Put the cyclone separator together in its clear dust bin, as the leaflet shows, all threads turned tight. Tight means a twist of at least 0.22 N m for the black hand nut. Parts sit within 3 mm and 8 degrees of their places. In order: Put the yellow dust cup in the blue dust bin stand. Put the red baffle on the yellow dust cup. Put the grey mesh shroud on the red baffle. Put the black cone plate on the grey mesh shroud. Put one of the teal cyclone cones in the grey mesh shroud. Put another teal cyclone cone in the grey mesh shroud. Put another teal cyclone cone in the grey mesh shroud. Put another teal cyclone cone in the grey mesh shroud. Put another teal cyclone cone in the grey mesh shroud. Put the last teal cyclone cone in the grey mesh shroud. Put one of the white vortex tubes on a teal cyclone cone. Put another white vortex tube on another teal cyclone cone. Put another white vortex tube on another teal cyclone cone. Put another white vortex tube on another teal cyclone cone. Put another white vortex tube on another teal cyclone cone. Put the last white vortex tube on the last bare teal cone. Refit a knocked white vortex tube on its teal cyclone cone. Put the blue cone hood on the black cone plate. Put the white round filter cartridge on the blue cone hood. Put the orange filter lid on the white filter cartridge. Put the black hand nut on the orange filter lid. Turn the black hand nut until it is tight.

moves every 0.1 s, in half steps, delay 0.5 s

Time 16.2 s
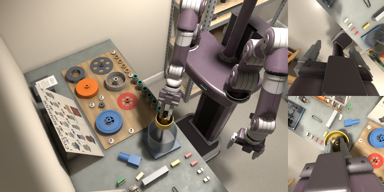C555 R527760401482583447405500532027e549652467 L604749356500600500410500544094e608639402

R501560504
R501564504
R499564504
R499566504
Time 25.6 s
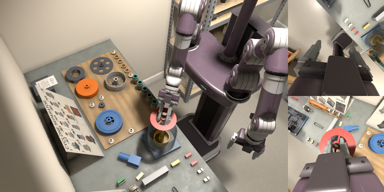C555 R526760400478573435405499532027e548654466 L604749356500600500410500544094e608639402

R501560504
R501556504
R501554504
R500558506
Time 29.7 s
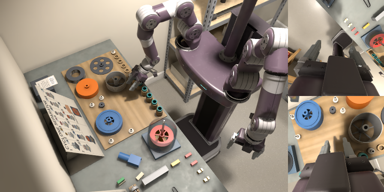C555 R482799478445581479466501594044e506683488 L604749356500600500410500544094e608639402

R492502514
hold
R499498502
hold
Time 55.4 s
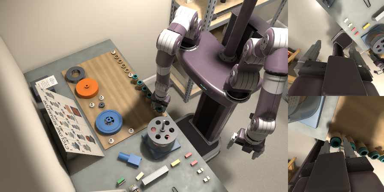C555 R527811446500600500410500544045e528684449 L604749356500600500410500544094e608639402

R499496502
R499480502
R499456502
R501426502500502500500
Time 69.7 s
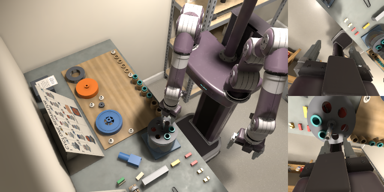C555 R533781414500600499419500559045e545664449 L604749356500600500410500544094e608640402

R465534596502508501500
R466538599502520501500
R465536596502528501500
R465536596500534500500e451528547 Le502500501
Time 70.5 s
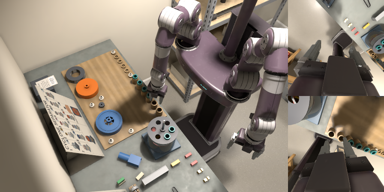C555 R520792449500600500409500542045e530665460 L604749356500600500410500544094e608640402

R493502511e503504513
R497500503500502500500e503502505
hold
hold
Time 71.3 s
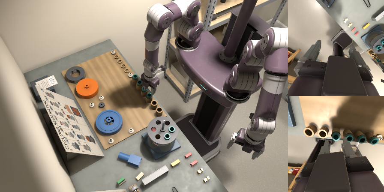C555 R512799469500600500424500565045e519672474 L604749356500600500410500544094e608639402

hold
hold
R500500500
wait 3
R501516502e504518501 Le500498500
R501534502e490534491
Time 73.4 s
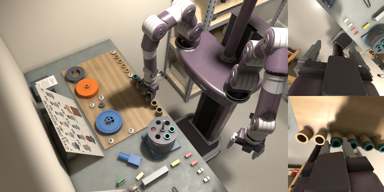C555 R513811469500600500424500565045e514684470 L604749356500600500410500544094e608639402

R500452500
R502436501500504500500e514438510 Le500502500
R507430489501500498500e518432501 Le500502500
R513434466501488498500e538440496
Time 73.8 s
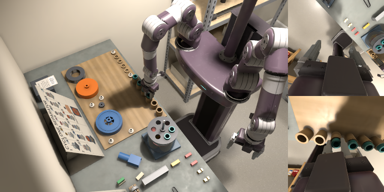C555 R512811469500600500424500565030e514684470 L604749356500600500410500544094e608639402

R521444443501476498500e555454485
R527450427501470498500
R528452414500466500500
R531454411500464500500
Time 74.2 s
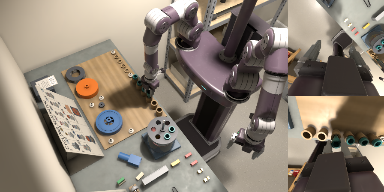C555 R512802469499600500425499566030e517674472 L604749356500600500410500544094e608639402

R531456411499464498500
R532458415499464498500
R530458415499464498500
R531456411499464498500
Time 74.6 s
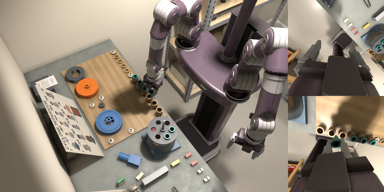C555 R516789458500600500417500555030e527664469 L604749356500600500410500544094e608639402

R534460410499464498500
R533470412500466500500
R529482421498472499500
R522496440498480499500
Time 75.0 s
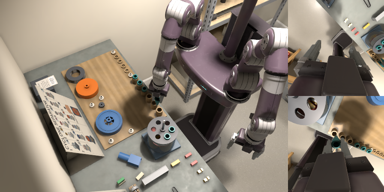C555 R523780439499600501405499532030e537659464 L604749356500600500410500544094e608639402

R514510460498488499500
R507516481
R503516495
hold
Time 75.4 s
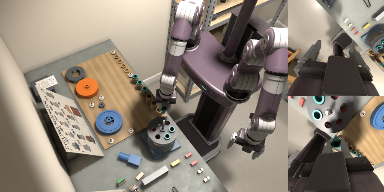C555 R529772420499600501400499507030e544658459 L604749356500600500410500544094e608639402

R501502502
hold
hold
hold
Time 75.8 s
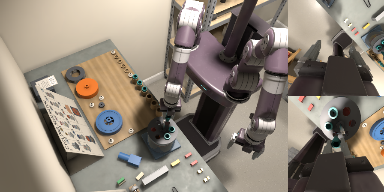C555 R533774411500600501400500497030e546662453 L604749356500600500410500544094e608639402

hold
R499498504
hold
R499498504
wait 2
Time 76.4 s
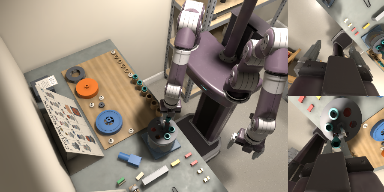C555 R533775410500600500400500497030e546663453 L604749356500600500410500544094e608639402

R501512504
R501526504
R501540502
R501546502
R501540504
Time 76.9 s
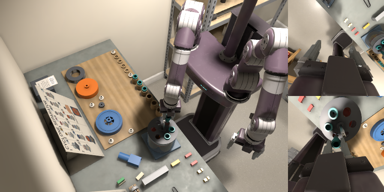C555 R533775411500600500400500497030e546663453 L604749356500600500410500544094e608639402

R501528504
R501520504
R501516504
hold
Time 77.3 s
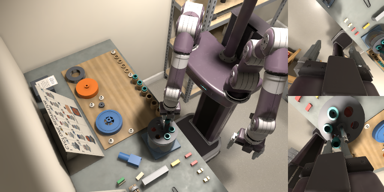C555 R533782411500600501400500497030e545666450 L604749356500600500410500544094e608639402

hold
hold
R501498502500500500510
R501500502500500500506
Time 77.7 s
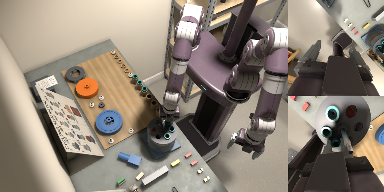C555 R533788411500600500400500497030e544671447 L604749356500600500410500544094e608639402

hold
R499498502
R499488502
R499470502
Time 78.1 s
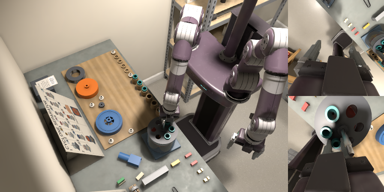C555 R533789411500600500400500497031e544672447 L604749356500600500410500544094e608639402

R496466515
R488472536500502500500
R480490563500506500509
R469508587500510500500
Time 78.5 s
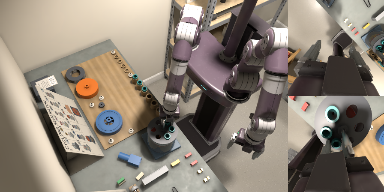C555 R533789411500600500400500497036e544672447 L604749356500600500410500544094e608639402

R463522602500514500500
R462526608502518501500
R462526608502522501500
R462526606502528501500
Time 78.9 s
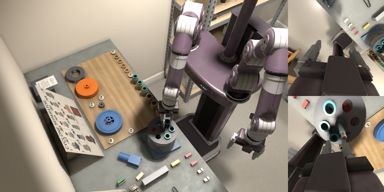C555 R531783416500600500400500498036e544667451 L604749356500600500410500544094e608639402

R463526604501532502500
R463526604501536502500
R464524598500538500500
R468522593500540500500e434514541 Le500502500
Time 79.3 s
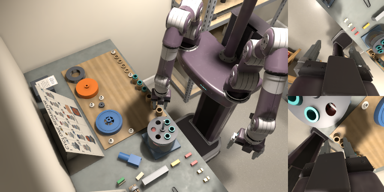C555 R523787437500600500400500509045e537665458 L604749356500600500410500544094e608639402

R467520588500540500500e430514540 Le500502500
R468520585500540500500e438518554
R473518572501534502500e457518553
R484514554502524501500e471514538
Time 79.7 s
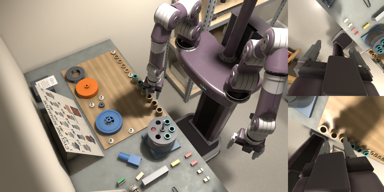C555 R515793458500600500406500533045e526666467 L604749356500600500410500544094e608639402

R490506530502514501500e482508520
R495502513501508502500e492504508
R498500506e498502501
R501500502e500502500
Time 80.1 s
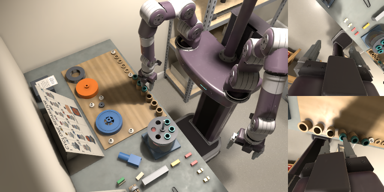C555 R509798476501600499419501559045e512669476 L604749356500600500410500544094e608639402

R499500502500500500500e500502500
Re500500500
hold
hold
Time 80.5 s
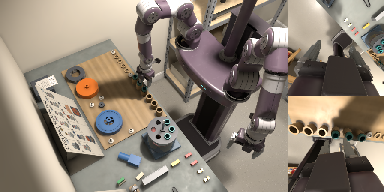C555 R506799482500600500425500566045e508671482 L604749356500600500410500544094e608640402

hold
R502500501
R502500499
hold
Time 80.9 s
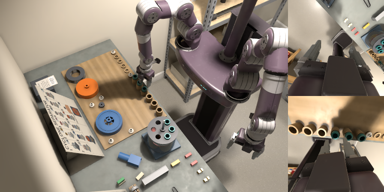C555 R506799482500600500425500566045e508672482 L604749356500600500410500544094e608640402

hold
R501498502
hold
R501502502
R501518502
R501534502
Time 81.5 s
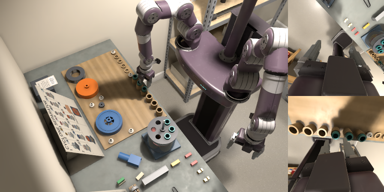C555 R506799482500600500425500566045e508672482 L604749356500600500410500544094e608640402

R501544502
R501544502
R502534501
R502522501
R501510502
R501502502
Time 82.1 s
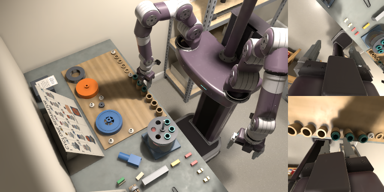C555 R507803482500600500425500566045e506676481 L604749356500600500410500544094e608640402

hold
R502498501500500500460
R502498501500500500460
R501498502500500500460
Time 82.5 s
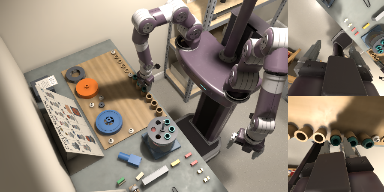C555 R507811482500600500425500566045e503683480 L604749356500600500410500544094e608640402

hold
R499496502
R500478500
R502454501500502500500
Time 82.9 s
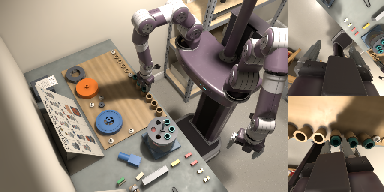C555 R507811482500600500425500566030e503684480 L604749356500600500410500544094e608640402

R502426499500504500500
R503406490
R507410467500490500500e552414491 Le500502500
R514428439499476498500
R518452422501466498500
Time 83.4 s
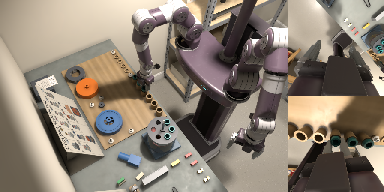C555 R507810482500600500425500566030e503682480 L604749356500600500410500544094e608640402

R516464413501462498500
R514470407500462500500
R518474406498462499500
R520474408498462499500
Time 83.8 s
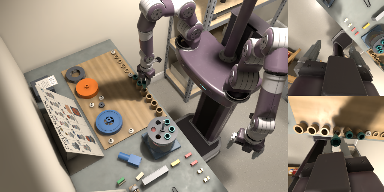C555 R507792479499600500424499565030e512665481 L604749357500600500410500544094e608640402

R520476414498462499500
R518480424498462499500
R514482431499460498500
R512482439499460498500
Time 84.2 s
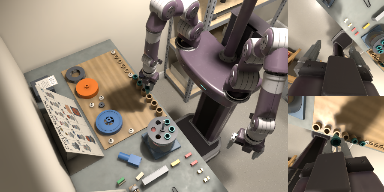C555 R511783459500600501409499541030e525658469 L604749356500600500410500544094e608640402

R513482443498462499500
R513484443498462499500
R513484441500462500500
R513482443500462500500
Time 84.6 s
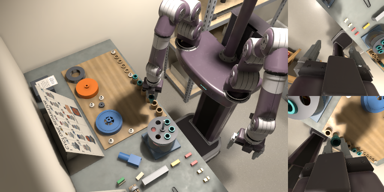C555 R515779441499600501401499514030e532657463 L604749356500600500410500544094e608640402

R513482443498464499500
R512488447498468499500
R510494453498474499500
R506504470498486499500
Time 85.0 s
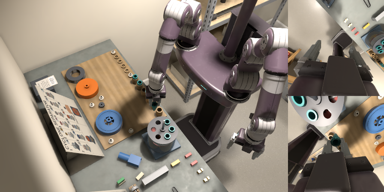C555 R517776430500600500401500489030e535657460 L604749356500600500410500544094e608640402

R504512486
R503512497
hold
R499500502
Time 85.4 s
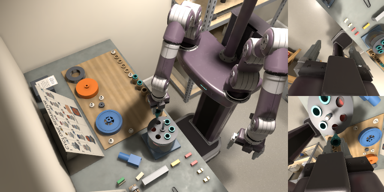C555 R520773418500600501407500463030e538659455 L604749356500600500410500544094e608640402

hold
hold
hold
hold
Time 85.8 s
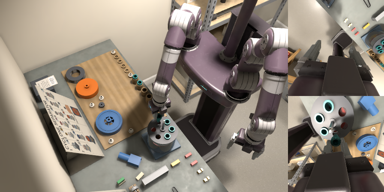C555 R521775413500600500410500457030e538662452 L604749356500600500410500544094e608640402

hold
R501496504
hold
R501498504
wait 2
R501512504
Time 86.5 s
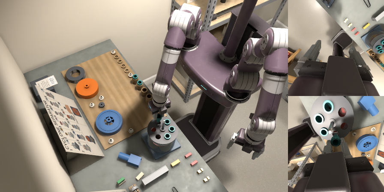C555 R521775413500600500410500457030e538662452 L604749356500600500410500544094e608640402

R501528504
R501540504
R503546505
R503540503
R501530502
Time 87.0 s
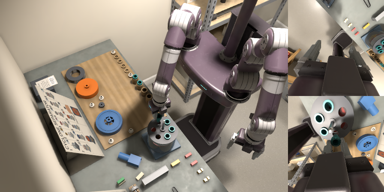C555 R521775413500600500410500457030e538662452 L604749356500600500410500544094e608640402

R501520504
R501514504
R501508502
hold
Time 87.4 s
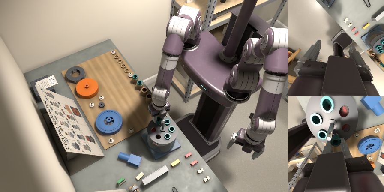C555 R521784414500600500410500457030e537667449 L604749356500600500410500544094e608640402

hold
R499500504500500500510
R499500504500500500506
R501498502
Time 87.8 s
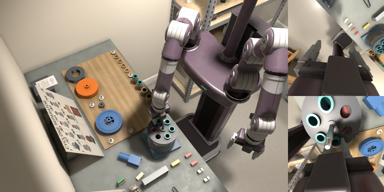C555 R521789414500600500410500457030e536671447 L604749356500600500410500544094e608640402

hold
R501494502
R499480502500498500500
R498466506
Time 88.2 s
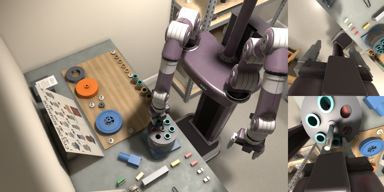C555 R521789414500600500410500457040e536671447 L604749356500600500410500544094e608640402

R495468526500504500500
R489480549500512500509
R482496568500524500500
R477510581500534500500
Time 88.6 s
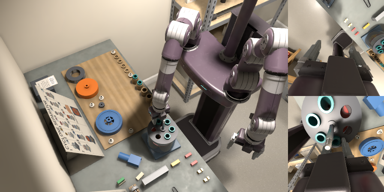C555 R521788414500600500410500457036e536671447 L604749356500600500410500544094e608640402

R474518590500538500500
R474520592502538501500
R474522601502538501500
R472524606502538501500
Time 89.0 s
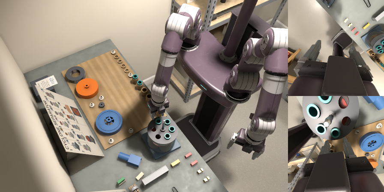C555 R519783420500600500407500462045e536665451 L604749356500600500410500544094e608640402

R472524608500538500500
R470524608500538500500
R471522604502538501500
R474522599502538501500e442514549 Le500502500
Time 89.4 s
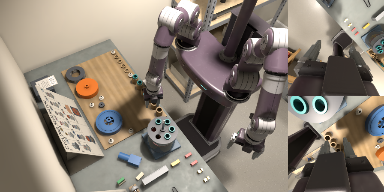C555 R514787439500600500401500489045e529664458 L604749356500600500410500544094e608640402

R476520593501538502500
R476520591499538502500
R479520590500540500500
R480520584500538500500
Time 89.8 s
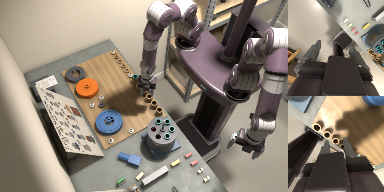C555 R507792461501600500401501517045e519665468 L604749356500600500410500544094e608640402

R483516564502528501500
R489510541502518501500
R494504521501510502500
R499500510
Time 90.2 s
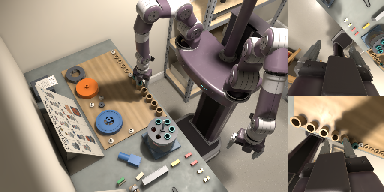C555 R502796480500600500410500544045e508668480 L604749356500600500410500544094e608640402

R499500502500502500500
R500500500
hold
hold
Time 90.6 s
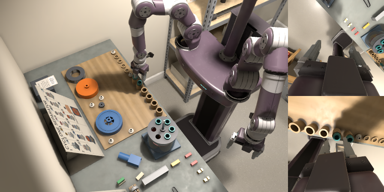C555 R498799492500600500420500560045e502671492 L604749357500600500410500544094e608640402

hold
hold
R502498501
hold
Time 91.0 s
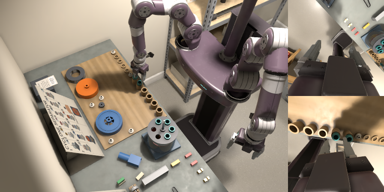C555 R498799492500600500421500561045e501672493 L604749356500600500410500544094e608640402

hold
R502518501
R502536501
R502546501
R499546502
R499534502
R501520502
R504510501
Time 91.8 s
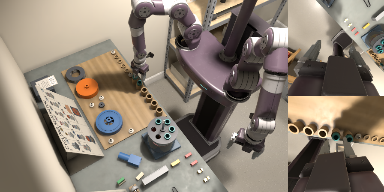C555 R498801492500600500421500561045e501673492 L604749356500600500410500544094e608640402

R502502501
hold
R502498501500498500460
R502498501500498500460
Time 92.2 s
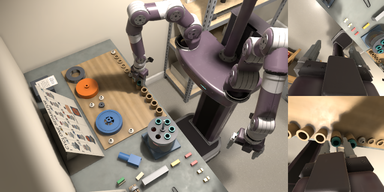C555 R498810492501600500421500561045e496682492 L604749356500600500410500544094e608640402

R501498502500500500460
R501498502500500500490
R502496501499500502490
R502478501499502502490
